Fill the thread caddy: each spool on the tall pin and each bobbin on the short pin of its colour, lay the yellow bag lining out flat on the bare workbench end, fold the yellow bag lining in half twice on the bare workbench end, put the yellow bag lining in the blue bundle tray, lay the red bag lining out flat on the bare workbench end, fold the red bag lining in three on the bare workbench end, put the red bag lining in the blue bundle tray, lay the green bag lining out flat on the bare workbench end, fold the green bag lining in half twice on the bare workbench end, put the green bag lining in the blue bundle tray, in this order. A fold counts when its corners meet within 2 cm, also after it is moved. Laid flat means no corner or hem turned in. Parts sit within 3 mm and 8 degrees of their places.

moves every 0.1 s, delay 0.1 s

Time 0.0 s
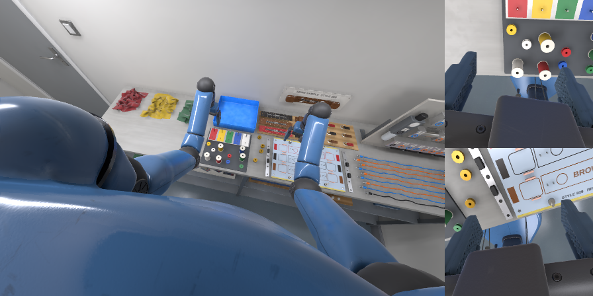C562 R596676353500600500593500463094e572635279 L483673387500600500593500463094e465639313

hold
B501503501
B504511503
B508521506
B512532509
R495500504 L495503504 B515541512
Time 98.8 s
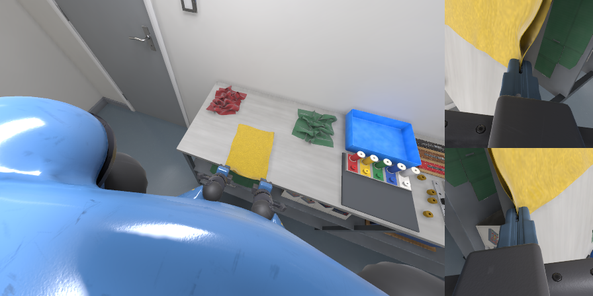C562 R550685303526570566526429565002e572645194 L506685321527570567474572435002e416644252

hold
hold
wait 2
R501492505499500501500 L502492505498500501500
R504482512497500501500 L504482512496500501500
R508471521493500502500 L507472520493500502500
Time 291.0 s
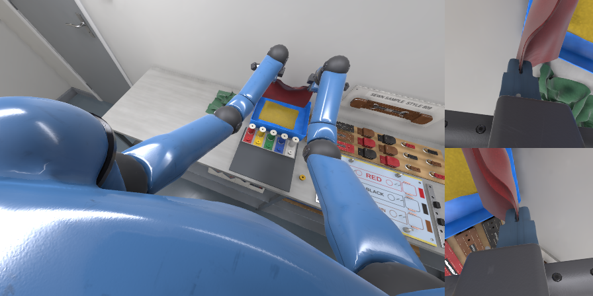C562 R613636408520584551531445578003e578606304 L566636426522581555470559425003e505601332

R511535510495501502500 L511536511504501498500
R505540500494501503500 L504541500500501499500
R496541486493500503500 L496542486495501502500
R490541476491500503500 L491541476491500504500
R488538471490500504500 L489539471488500505500
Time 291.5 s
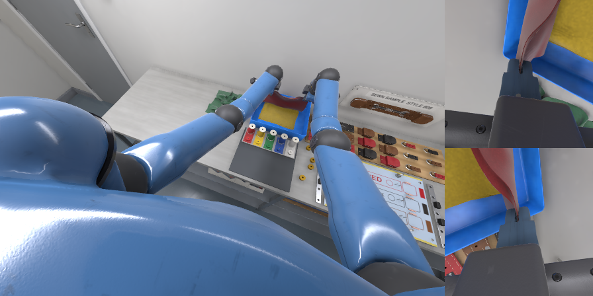C562 R613660403516591538534459585003e579602305 L566660422520585549468553422003e505602331

R488535471490500504500 L488535471488500505500
R489534472489500504500 L489533473489500504500
R490530474489500504500 L490530474490500504500
R490528476491500504529 L490528476491500504529
R491525478492500504500 L491524478492500503500
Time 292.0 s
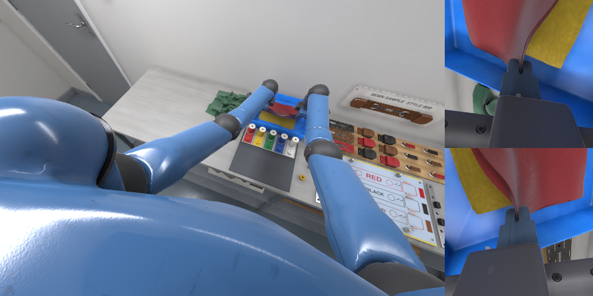C562 R607676390509597522536476590003e578610301 L561676409513593534465536414003e503609327

R493519481493500503500 L493519481493500502500
R496511488495500502500 L496511488496500502500
R498504495 L498504495
R500498500 L500498500
R500498500
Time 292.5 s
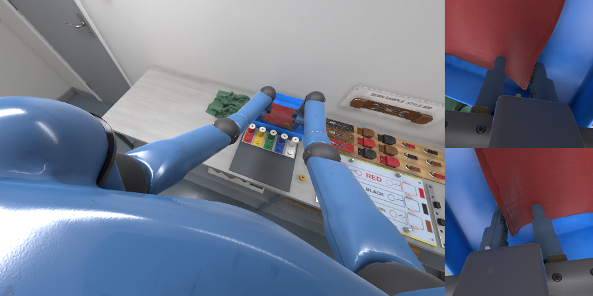C562 R605681385506599515537484591032e578611301 L559682403511596528464530412032e502611326

R498497496499500500500 L498497497498500500500
R496497491497500501500 L496497491495500502500
R495492489496500501500 L495492488492500503500
R496484489497500501514 L496484488490500504514
R497473490498500501500 L495473491491500504500
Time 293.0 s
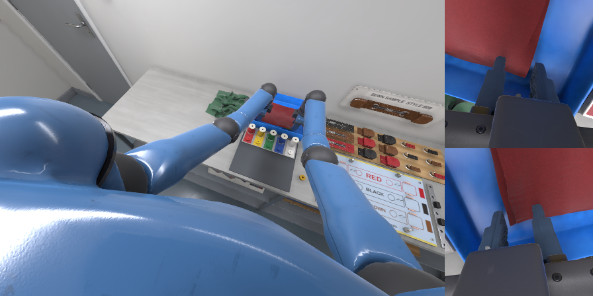C562 R603676380504599510537489592032e577615298 L557676399506599515463516409032e503609327

R500461492 L495461494493500503500
R501463493 L494463496495500502500
R501473494 L494473497
R501485496 L496485498
hold
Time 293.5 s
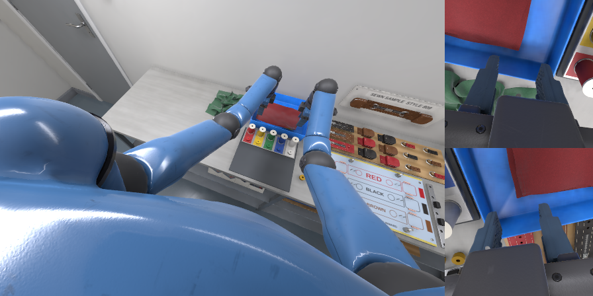C562 R604662377504599510537489592046e577617296 L554662397504599510462511408046e503608329

hold
hold
hold
hold
hold
R500498499 L499499499
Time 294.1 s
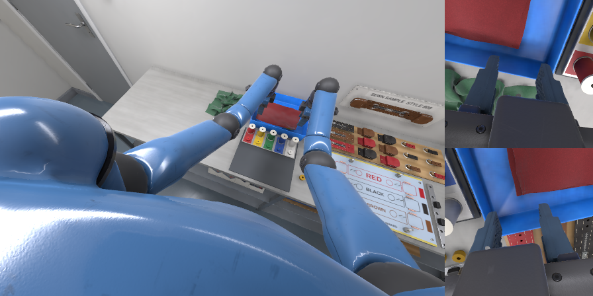C562 R604662377504599510537490592046e577617296 L554662397504599510462510408046e503608329

hold
hold
R491498498497500501500 L491498498497500501500
R482497496494500502500 L482497496494500502500
R479496496494499503500 L479496496494500502500
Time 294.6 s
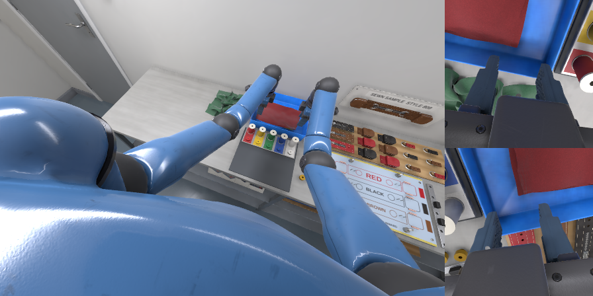C562 R601661376503600507537493592046e575616298 L551661397503600507462507408046e501609329

R482496496495500502500 L481496496495500502500
R489498497497500501500 L488498497496499502500
hold
L501499499500500500500
hold
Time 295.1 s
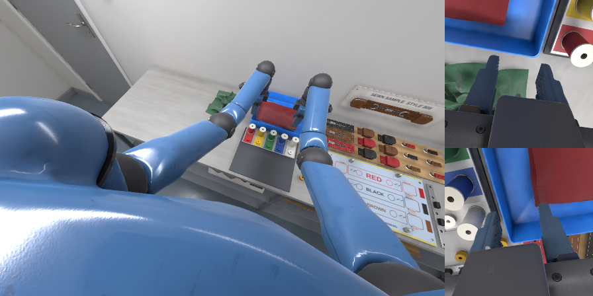C562 R595660375500600500537499593046e574615299 L545660395500600500463500407046e499609330

hold
hold
R500499500 B500505500
L500500500 B499515500
B498526499
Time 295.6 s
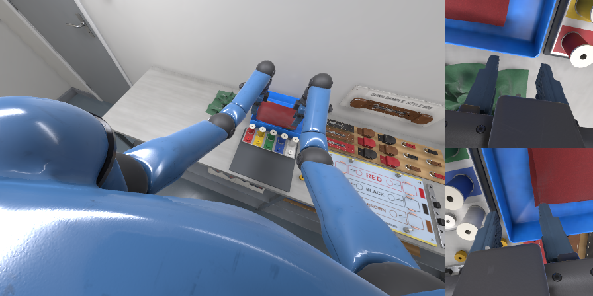C562 R595660375500600501537499593046e572615299 L545660395500600500463500407046e497610331

R496499501499500500500 B497535499
B496543499
B495551499
B495556499
R499499500 B495558499
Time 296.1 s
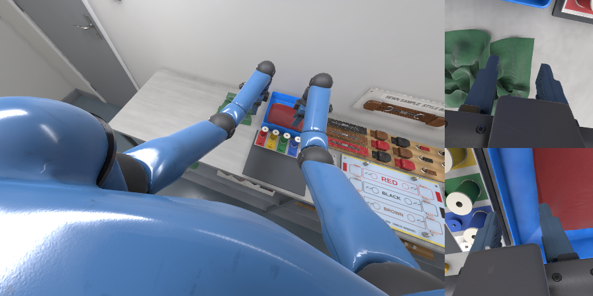C562 R595660375500600500537500593046e574614299 L545660395500600500463500407046e499609330

B495559499
B495559499
B495557499
B495553499
B496548499
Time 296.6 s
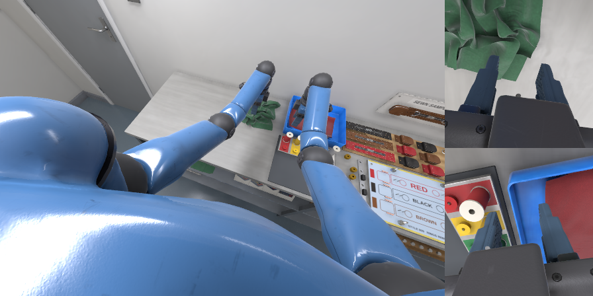C562 R596660375500600500537500593046e572614300 L545660395500600500463500407046e497609331

B497541499
B497532499
B498522500
B499512500
hold
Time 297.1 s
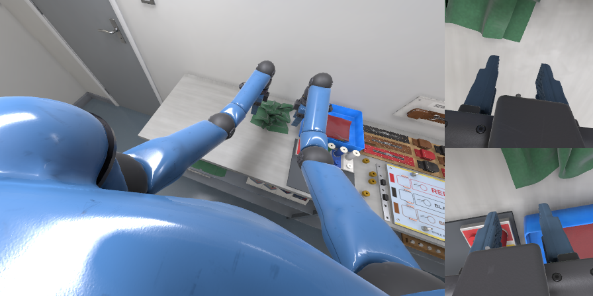C562 R596660375500600500537500593046e575614299 L546660395501600500463500407046e500610330

hold
hold
hold
hold
hold
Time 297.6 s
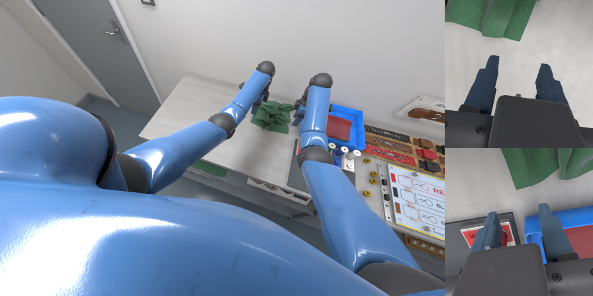C562 R595660375500600500537500593046e574614299 L545660395500600500463500407046e498610330

hold
hold
hold
hold
R500501501504499499533 L501501501504501499533
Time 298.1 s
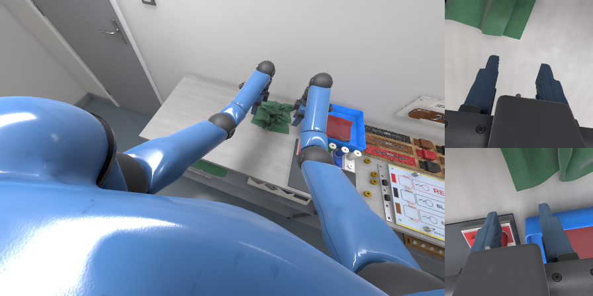C562 R595660375500600500537500593046e574614299 L545660395500600500463500407046e499610330

R500504502508498497500 L502504502508502497500
R500508503513498495500 L503508502513504494500
R500509505519497493500 L505509504518505492500
R500511506524496492500 L507511504522506490500
R500512507527495491500 L508512505525507488500
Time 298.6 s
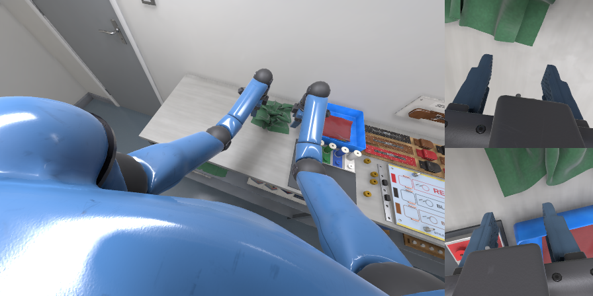C562 R596664377508597524532475591068e570630286 L547664397511597523458525413074e493626319

R500513508528495491500 L508512505526507486500
R500512508527495492500 L509512505525507486500
R500516509523496494500 L509516506521506488500
R501522511517497496500 L509521508515505491500
R502525510509498498500 L507524508508503495500
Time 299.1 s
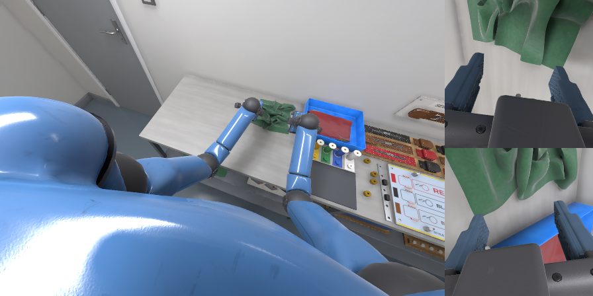C562 R596672382517573566518432571079e565644267 L552672400537573558460568439079e482641303

R502522506503500499500 L503523506502500498500
R499512495501502500500 L494513497500498499500
R495504482500503500500 L483504486500496500500
R491504467499504500500 L472504474499494501500
R488504458499505500500 L465504466499492501500
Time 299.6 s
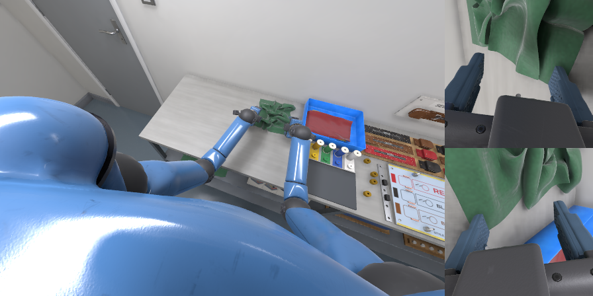C562 R595678379519569570518427566078e563647259 L549678398538569562464572441078e477645297

R486504453499505500500 L463504462499492501500
R485504451499504501500 L464504459499493500500
R484504450499504501500 L466504457499494500500
R484504450499503500500 L469504455499495501500
R483504450498502500500 L471504453499496501500
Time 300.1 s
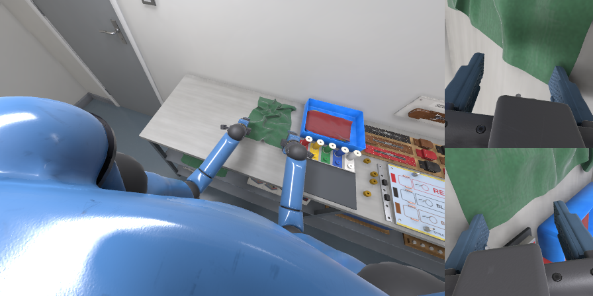C562 R587678354524569568524427564078e556653234 L530678377530569566472572437078e461653275

R482504449498502500500 L473504452499497501500
R482504449 L475504451499498501500
R482504450499501500500 L476504451
R481504451 L478504451499499500500
R482504454 L481504454
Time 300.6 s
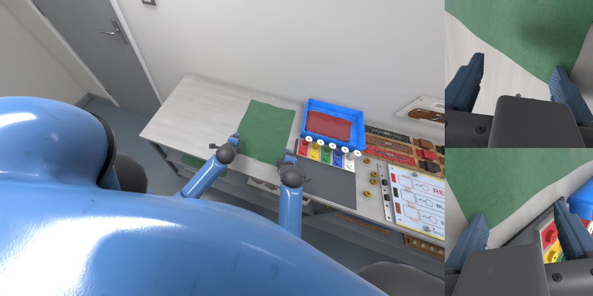C562 R577678327527569568525427564078e552651206 L517678351527569567474572436078e441652255

R487504463 L485504464499499501500
R491503475 L489503475
R495496486 L494496486
R497489491 L496489492
R494488484 L493488484
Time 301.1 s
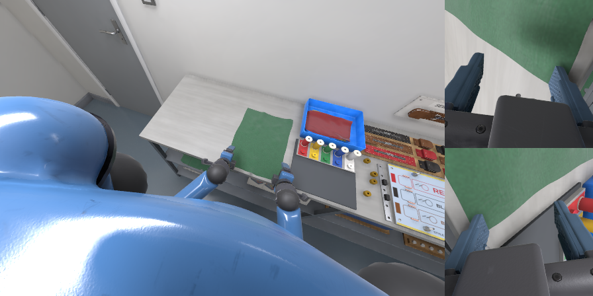C562 R571677312526569567525428565079e554646193 L510677336526569567474572435079e430649250

R490492473 L489492473
R490495473 L490495474
R492497481 L493497481
R496500491 L497500491
L499501499
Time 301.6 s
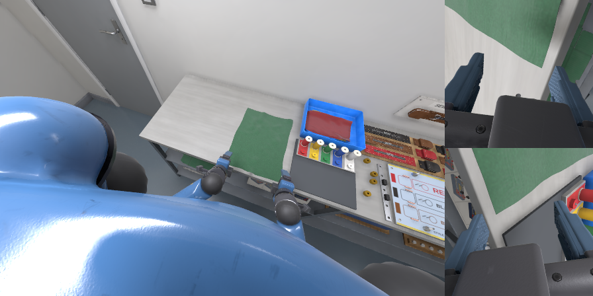C562 R567673301527569567525428565079e559641183 L506673325526569567474572435079e420645250

L500501501
hold
hold
hold
hold
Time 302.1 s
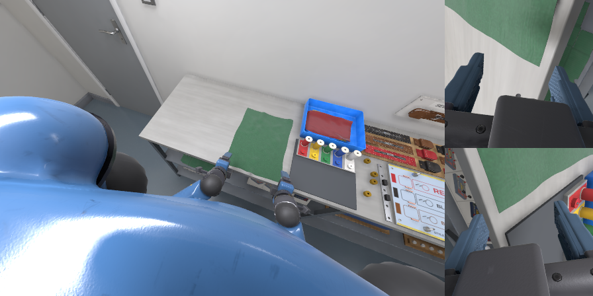C562 R567674300527570567525428565079e559641182 L506673324526570567474572435079e420645250

L499501500
hold
R499500500
hold
hold
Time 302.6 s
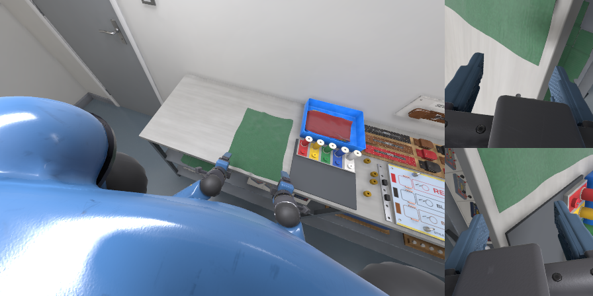C562 R566674300526570567525428565079e559641182 L506674324526570567474572435079e420645249

R501512501 L501512501500500500494
R501526503 L502525502
R501536505 L502535503
R501541505 L502539504
R501534503 L501533503
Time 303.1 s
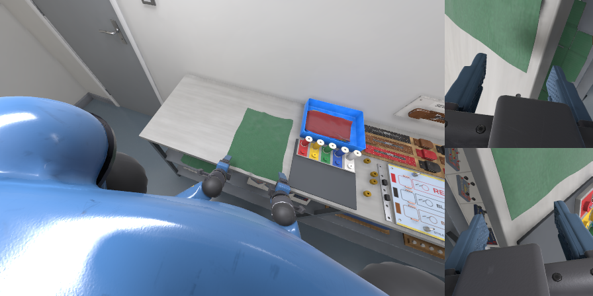C562 R567686302527570567525428565079e558642184 L506686325526570567474572435073e421645249

R500523499 L499523499
R497512491 L496512492
R494504482 L493503485
R493502478499500501497 L492502481
R494501481499500501482 L493501483499500500485
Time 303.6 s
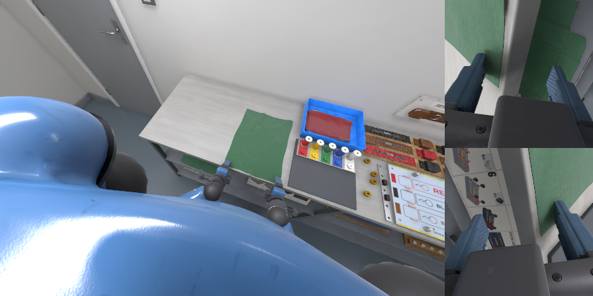C562 R565694298526569567525428564079e562640180 L505694322526569567475572436073e416643251

R498498494 L497498495
R503493507499501500461 L502494507499500501467
R505491514 L505491514
R505490515499500500478 L505491514499500500480
R503488509 L503489508
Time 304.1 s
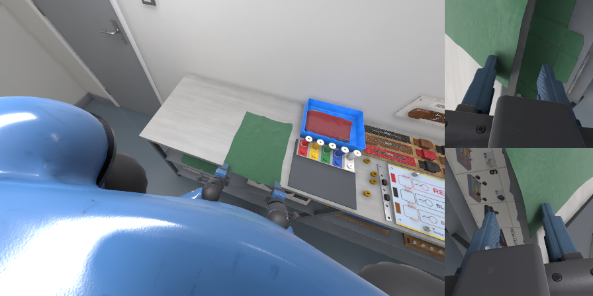C562 R566691299527569568526427564037e560641182 L505690323527569567475572436036e418644250

R500485503499500500483 L501485502500500500483
R498486495 L498485495
R497489491500500500478 L496489491500500500478
R497496491 L496496491
R498502493 L498502493
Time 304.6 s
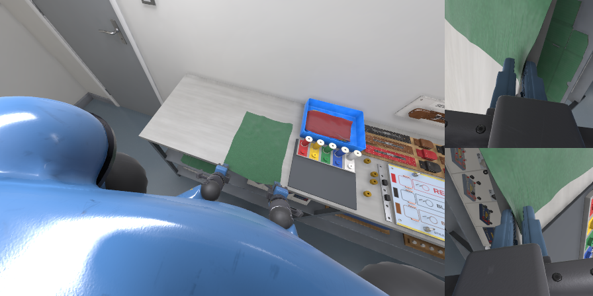C562 R565684298527569567526428565002e562639179 L504684322527569567475572435002e415643250

R498503496 L499503497
hold
L500500500
hold
hold
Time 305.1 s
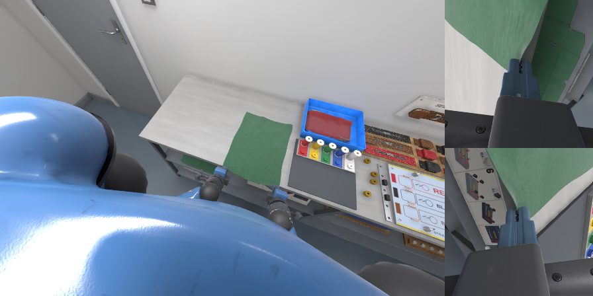C562 R565685296527570567526428565002e563639178 L504685320527569567475572435002e414642250

hold
R503490506499500501500 L502491505499500501500
R505479513497500502500 L505480512497500502500
R509468521494500502500 L509468521494500502500
R512461529493500502500 L512460529493500503500
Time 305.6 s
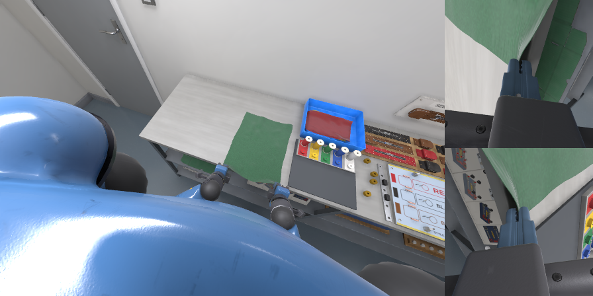C562 R566679300525572564527431567002e557643185 L505679324525572565473569433002e422646249

R515458536492500503500 L515458536492500503500
R516460540491500504500 L517460540491500504500
R518463543490500504500 L518463543490500504500
R519467545490500503500 L518467545489500504500
R520473547489500504500 L519473547488499505500
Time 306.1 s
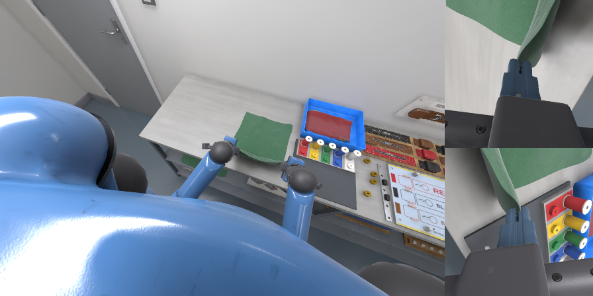C562 R575657321520583552531444577002e555653229 L514657344521583551469555423002e458653271

R521479549488500505500 L520480549487499506500
R522490551487500505500 L521492550486500505500
R521501552486500505500 L522504551486500505500
R520510548486501505500 L520514548485500506500
R519516544487501505500 L518519543485500506500
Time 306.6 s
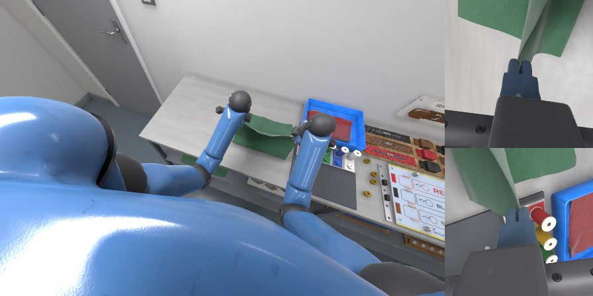C562 R587652348512595530535468588002e565641271 L526653372511596528465530411002e482640305

R517521541489500505500 L516523538487500505500
R515524539490500504500 L516526535490500504500
R514525534491500503500 L514526531493500503500
R513525529492500503500 L513525526495500502500
R511524526493500503500 L511524523495500501500
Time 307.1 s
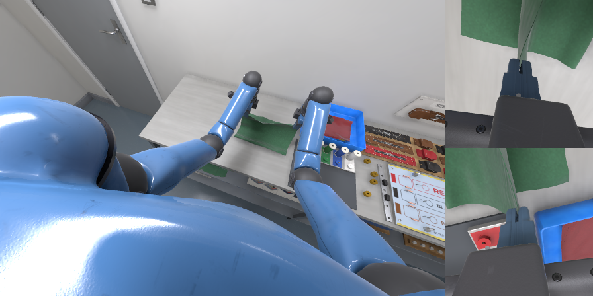C562 R596664369503600508536491593002e573624291 L534666392502600506463506407002e491623324

R508520522495500502500 L509520520496499501500
R506516517496500501500 L507516515498499501500
R503510509 L504510508499500501500
R501503503
hold
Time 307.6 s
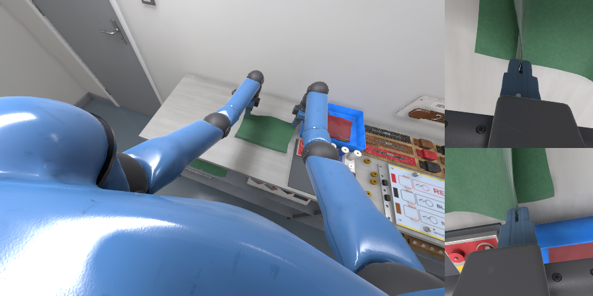C562 R600672378500600500537500593002e577610301 L537674400499600500463500407002e495610332

hold
hold
hold
hold
hold
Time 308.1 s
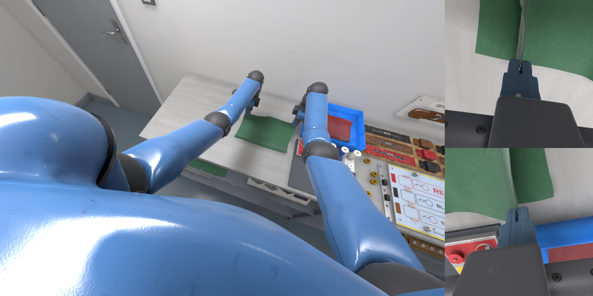C562 R600672378500600500537499593002e577610301 L538674400500600500463500407002e495610332

L500500499
hold
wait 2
R502506504502500500500 L502504505502500499500
R505512508504500499500 L504509510505500497500
R507517511506500497500 L506513515508500496500
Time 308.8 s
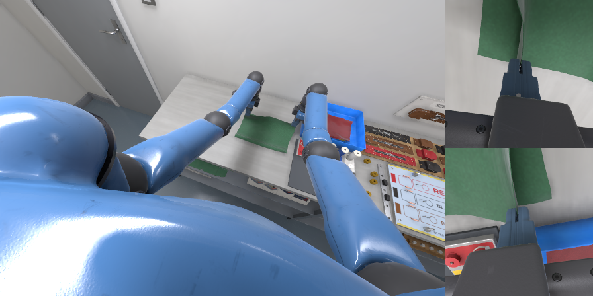C562 R601675380501600503537497593002e577609302 L539676402502600504463504407002e495610332

R507520514508500496500 L507516517510500496500
R506519512508500497500 L506515516510500497500
R505515510507500498524 L505514512509500497524
R503511507506500498500 L505511509507500497500
R502507505505500498500 L503508507505500498500
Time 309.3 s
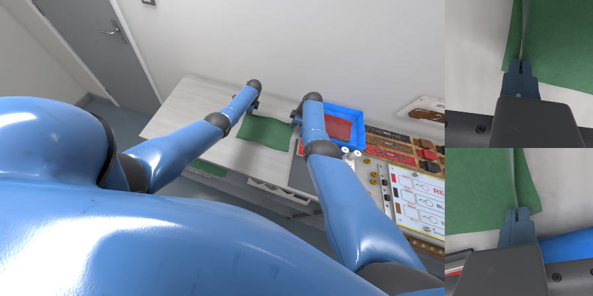C562 R604685386506598517536482592003e577609302 L542684410508598520464522409003e495611332

R501504503 L501503505503500499500
R501500501 L500501502
L500498501
R500498501501500500500 L500498501501500500500
R502498506504500498500 L502498505504500499500
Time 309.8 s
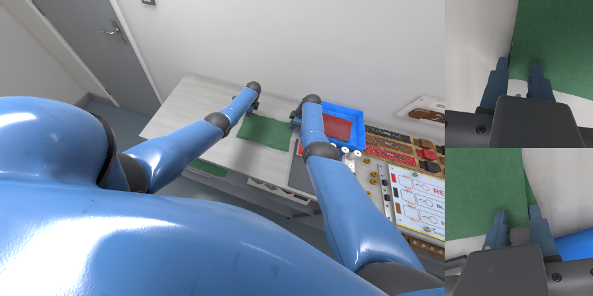C562 R604685387507598519536480591026e577610301 L542685411509597523464524410026e495611332

R504496509506500497500 L505496509505500498540
R499482500501500499500 L507483502500500500540
R494469488496500502500 L509472491494500502540
R489475478 L513480479493500502540
R486487471500500500500 L516493471494500502540
